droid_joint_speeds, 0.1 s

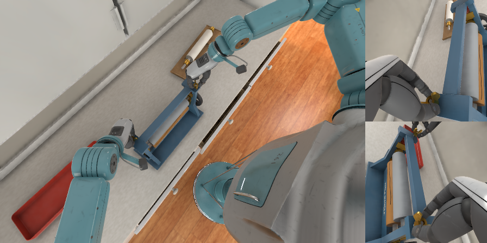R joints 108 50 -109 112 90 -43 11, 464 -139 251, 0 1 -100, 62 78 0, 5, tips 15 32 124, 15 60 126, 6 45 65. L joints 103 48 -104 101 93 -46 5, 509 159 251, 0 0 -100, -66 75 0, 4, tips 15 -33 124, 16 -60 125, 6 -44 64. Torso joints 429. Base. Camera 289 176 801, 21 -29 -93, -79 -61 1

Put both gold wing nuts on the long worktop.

[0.20, -0.01, 0.02, -0.11, 0.51, -0.12, -0.53, 1.00, 0.000, 0.000, 0.000, 0.000, 0.000, 0.000, 0.000, 0.000, 0.000, 0.20, 0.02, 0.02, 0.11, -0.13, -0.17, 0.47, 1.00, 0.000, 0.000, 0.000, 0.000, 0.000, 0.000, 0.000, 0.000, 0.000, -0.017, 0.000, 0.000, 0.00]
